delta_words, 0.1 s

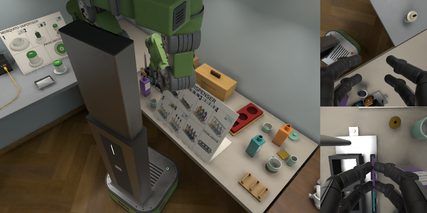R -16 950 1065, 9 99 -10, -76 0 -65, 0, tips 18 -7 146, 18 6 146, -18 7 145, -18 -6 146. L -442 796 1159, 0 100 0, -13 0 99, 39, tips 18 28 147, 18 -28 147, -18 -28 147, -18 27 147. Base. Camera 1039, -1 75 66, 100 1 0

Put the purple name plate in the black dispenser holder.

R down 1 tipaway 0t500528481i500458466m500462471r500538472 L right 0 open 1i500499500m500499500r500500500 B500500500
